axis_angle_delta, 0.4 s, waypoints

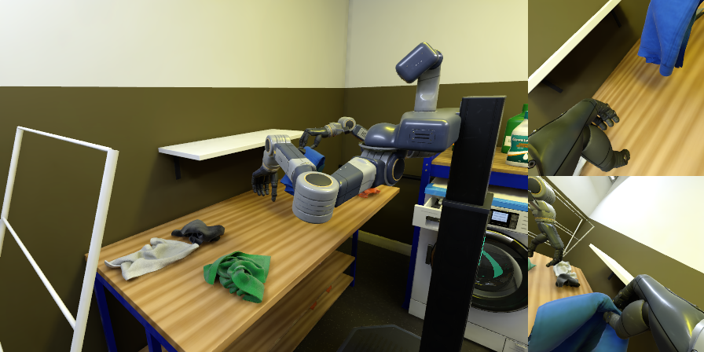R 525 -60 1111, 36 44 -82, 52 63 57, 1, tips 23 33 123, 22 53 126, 3 47 125, -11 42 119, -28 49 109. L 454 270 1000, 0 -3 -100, -91 42 -1, 50, tips 15 -14 124, 21 -79 125, 4 -79 125, -12 -80 121, -28 -82 109. Base. Camera -182 1013 1354, 64 -72 -28, -75 -66 -3

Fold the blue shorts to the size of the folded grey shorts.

right position: 0.0 -0.1 0.1; rotation: -0.59 -0.22 0.77 0.3; gripper: 0.0; thumb: -0.1 4.1 -2.3; index: -0.5 -3.0 -1.6; middle: 0.2 -1.2 -0.7; ring: 0.0 -0.1 0.0; little: 0.0 0.0 0.0
left position: 0.0 0.1 0.0; gripper: 5.0; thumb: 0.0 0.1 0.0; index: 0.0 0.0 0.0; middle: 0.0 0.0 0.0; ring: 0.0 0.0 0.0; little: 0.0 0.0 0.0
base: 0.0 0.0 0.0
